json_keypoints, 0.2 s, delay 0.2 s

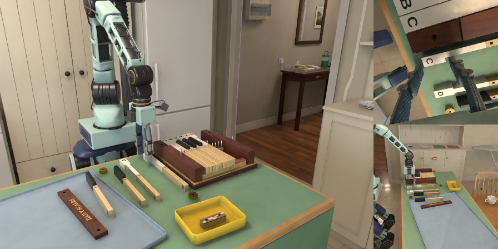R 368 11 37, -1 0 -100, 100 0 -1, 62. Base. Camera 1254 -379 472, -79 52 -32, 55 84 0
{"arm": {"points": [370.0, 11.2, 156.9, 327.5, 11.6, 37.4, 409.4, 11.2, 36.3]}, "base": [0.0, 0.0, 0.000]}

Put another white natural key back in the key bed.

{"arm": {"points": [368.9, 11.8, 146.9, 326.7, 12.1, 27.3, 408.6, 11.8, 26.4]}, "base": [-0.1, 0.2, 0.000]}
